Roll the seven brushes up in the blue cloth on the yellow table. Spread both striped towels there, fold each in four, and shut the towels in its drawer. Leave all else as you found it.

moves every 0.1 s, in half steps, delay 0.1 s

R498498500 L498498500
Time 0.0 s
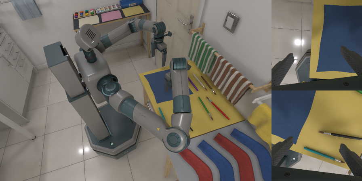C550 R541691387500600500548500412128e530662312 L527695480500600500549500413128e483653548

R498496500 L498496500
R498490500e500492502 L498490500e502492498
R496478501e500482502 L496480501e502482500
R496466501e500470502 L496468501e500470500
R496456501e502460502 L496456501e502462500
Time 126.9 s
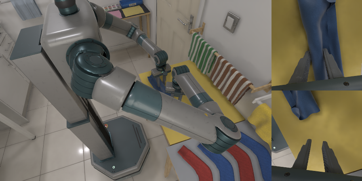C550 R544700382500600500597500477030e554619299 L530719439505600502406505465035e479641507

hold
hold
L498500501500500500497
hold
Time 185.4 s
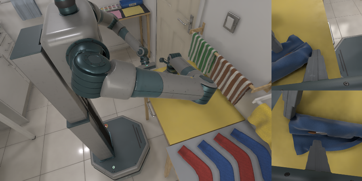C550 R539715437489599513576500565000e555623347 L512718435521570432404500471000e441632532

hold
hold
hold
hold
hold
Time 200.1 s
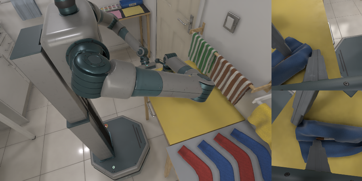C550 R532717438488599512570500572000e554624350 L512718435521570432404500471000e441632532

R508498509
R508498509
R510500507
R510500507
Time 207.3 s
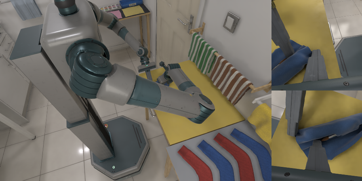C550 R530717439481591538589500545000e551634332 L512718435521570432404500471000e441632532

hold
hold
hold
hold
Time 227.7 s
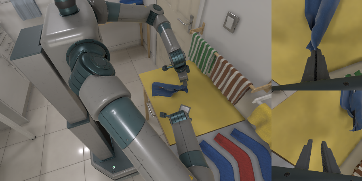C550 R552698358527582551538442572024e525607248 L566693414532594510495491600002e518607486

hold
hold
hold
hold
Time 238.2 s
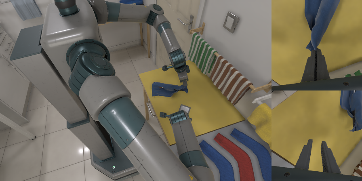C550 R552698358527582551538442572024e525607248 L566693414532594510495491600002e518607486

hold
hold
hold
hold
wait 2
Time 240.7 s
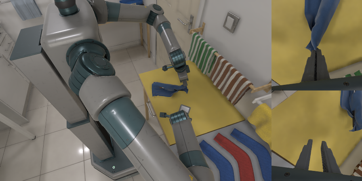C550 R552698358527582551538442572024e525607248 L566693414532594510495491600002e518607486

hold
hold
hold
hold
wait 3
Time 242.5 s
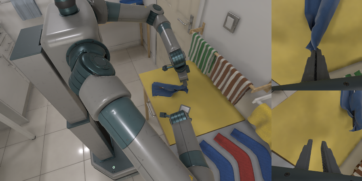C550 R552698358527582551538442572024e525607248 L566693414532594510495491600002e518607486

hold
hold
hold
hold
hold
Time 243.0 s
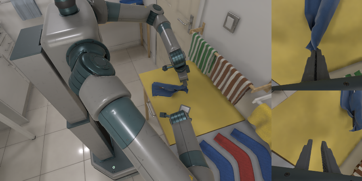C550 R552698358527582551538442572024e525607248 L566693414532594510495491600002e518607486

hold
hold
hold
hold
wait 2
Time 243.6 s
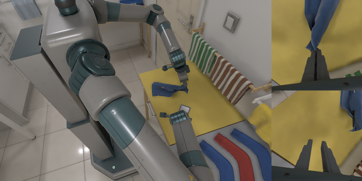C550 R552698358527582551538442572024e525607248 L566693414532594510495491600002e518607486

hold
hold
hold
hold
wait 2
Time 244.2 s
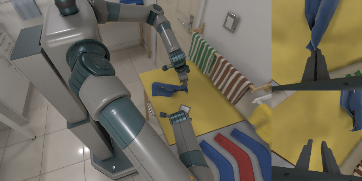C550 R552698358527582551538442572024e525607248 L566693414532594510495491600002e518607486

hold
hold
hold
hold
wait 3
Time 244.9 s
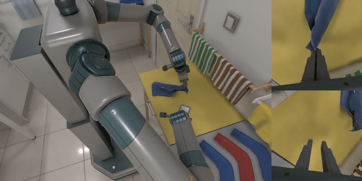C550 R552698358527582551538442572024e525607248 L566693414532594510495491600002e518607486

hold
hold
hold
hold
hold
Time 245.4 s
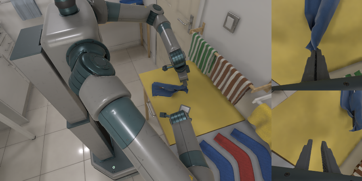C550 R552698358527582551538442572024e525607248 L566693414532594510495491600002e518607486

hold
hold
hold
hold
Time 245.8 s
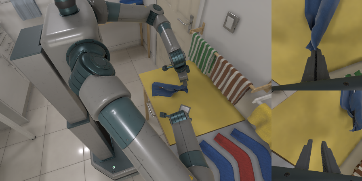C550 R552698358527582551538442572024e525607248 L566693414532594510495491600002e518607486

hold
hold
hold
hold
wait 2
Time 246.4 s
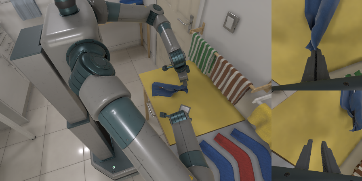C550 R552698358527582551538442572024e525607248 L566693414532594510495491600002e518607486

hold
hold
hold
hold
hold
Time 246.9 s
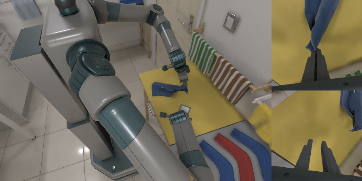C550 R552698358527582551538442572024e525607248 L566693414532594510495491600002e518607486

hold
hold
hold
hold
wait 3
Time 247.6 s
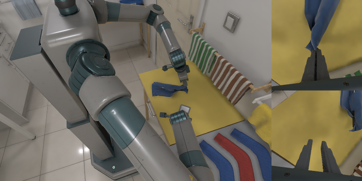C550 R552698358527582551538442572024e525607248 L566693414532594510495491600002e518607486

hold
hold
hold
hold
hold
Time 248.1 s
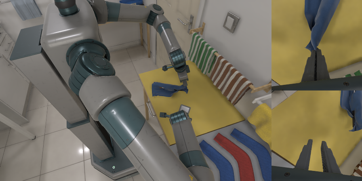C550 R552698358527582551538442572024e525607248 L566693414532594510495491600002e518607486

hold
hold
hold
hold
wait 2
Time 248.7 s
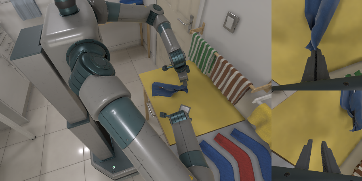C550 R552698358527582551538442572024e525607248 L566693414532594510495491600002e518607486

hold
hold
hold
hold
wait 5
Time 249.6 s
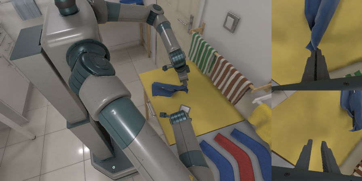C550 R552698358527582551538442572024e525607248 L566693414532594510495491600002e518607486

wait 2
R497498503
R491500516501500498500
R486502533501500496500
R477504549502500492500
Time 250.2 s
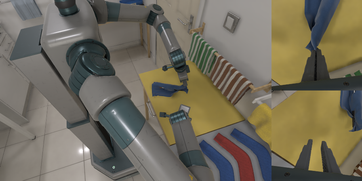C550 R552698359527582551538442572024e525607248 L566693414532594510495491600002e518607486

R471506562503500490500e519552541
R463508573503500489500
R461508582504498487500
R455508593504498487500
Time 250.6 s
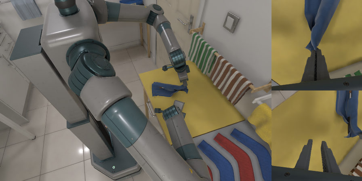C550 R547699369531580552535439571024e527615253 L566693414532594510495491600002e518607486

R452506598505498485500
R450506604505500485500
R447508607505500483500
R446508609505500483500
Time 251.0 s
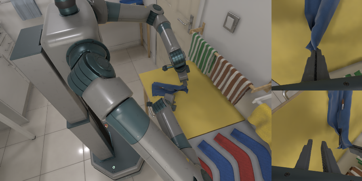C550 R540701383536576554530435570024e529628264 L566693414532594510495491600002e518607486

R446508609505498483503
R449508608505498483500e487590605
R449510606505498483496e483582604 L498498499
R452512603507498485500e481574603
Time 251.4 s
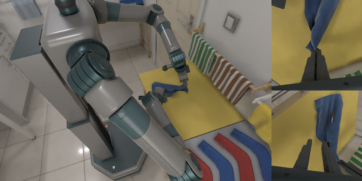C550 R532703400542571557523431569027e527644279 L566693414532594510495491600002e518607486

R458512596505498485500
R467514588504500487500
R476516580504500487500
R486520569503500489500
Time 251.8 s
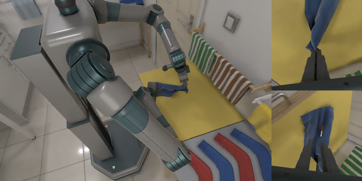C550 R526705416548565559517427567023e523657298 L566693414532594510495491600002e518607485

R494520555
R500516535502498494500
R501508519
hold
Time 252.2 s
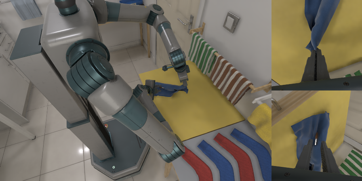C550 R525708423550563560514426566023e521661304 L566693414532594510495492600002e518607485

hold
hold
hold
hold
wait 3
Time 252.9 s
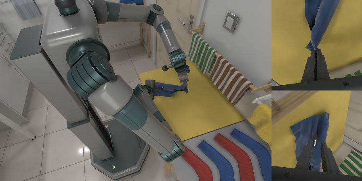C550 R525708424550562560513426566023e521661304 L566693414532594510495492600002e518607485

hold
hold
hold
hold
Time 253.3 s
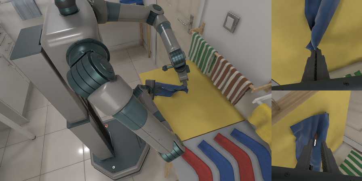C550 R526708424550562560513426566023e521661304 L566693414532594510495492600002e518607485

hold
hold
hold
hold
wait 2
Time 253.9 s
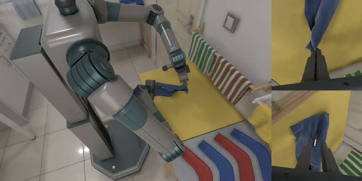C550 R526708424550562560513426566023e521661304 L566693414532594510495492600002e518607485

hold
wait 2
R504506507500500500496
R511514514500500500493
R515520519
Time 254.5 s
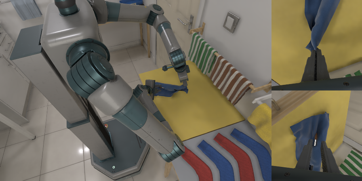C550 R526708424550562560513426566020e521661304 L566693414532594510495492600002e518607485

R517522520
R512514514
R508508509
hold
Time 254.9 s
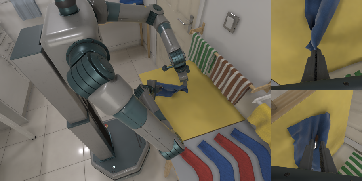C550 R528712427550562560513426566016e521661307 L566693414532594510495492600002e518607485

hold
hold
hold
hold
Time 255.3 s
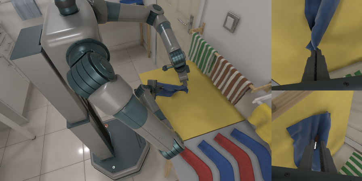C550 R529712427550562560513426566016e521661307 L566693414532594510495492600002e518607485

R498500501
R499500502
R499502504
R501502504
R503504505
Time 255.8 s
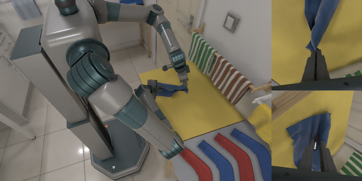C550 R529712427550562560513426566016e521661307 L566693414532594510495492600002e518607485

R503504505
R503504505
R502504507
R504504507
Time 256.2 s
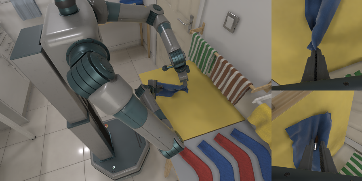C550 R529713428550562560513426566016e521661308 L566693414532594510495492600002e518607485

R505504506
R505504506
R503504503
R501504504
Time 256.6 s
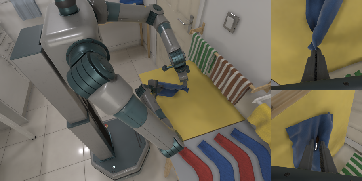C550 R530714429550562560513426566016e521662309 L566693414532594510495492600002e518607485

hold
R499502502
R499500502
hold
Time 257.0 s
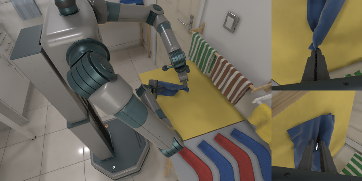C550 R531715430550562560513426566016e521662309 L566693414532594510495492600002e518607485

hold
hold
hold
hold
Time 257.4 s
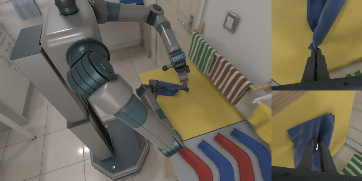C550 R531715430550562560513426566016e521662309 L566693414532594510495492600002e518607485

hold
hold
hold
hold
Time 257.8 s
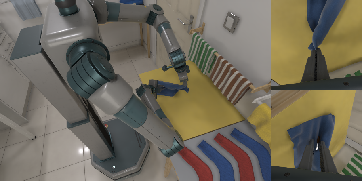C550 R531715430550562560513426566016e521662309 L566693414532594510495492600002e518607485

hold
hold
hold
hold
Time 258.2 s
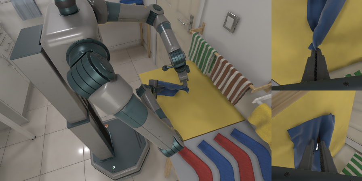C550 R531715430550562560513426566016e521662309 L566693414532594510495492600002e518607485

hold
hold
hold
hold
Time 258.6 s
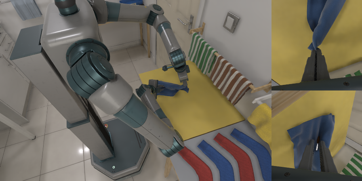C550 R531715430550562560513426566016e521662309 L566693414532594510495492600002e518607485

hold
hold
hold
hold
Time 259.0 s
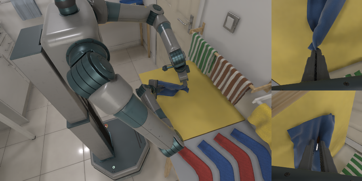C550 R531715430550562560513426566016e521662309 L566693414532594510495492600002e518607485

hold
hold
hold
hold
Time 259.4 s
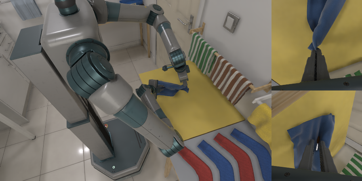C550 R531715430550562560513426566016e521662309 L566693414532594510495492600002e518607485

hold
hold
hold
hold
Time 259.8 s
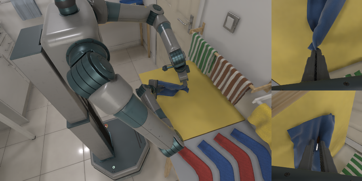C550 R531715430550562560513426566016e521662309 L566693414532594510495492600002e518607485

hold
hold
hold
hold
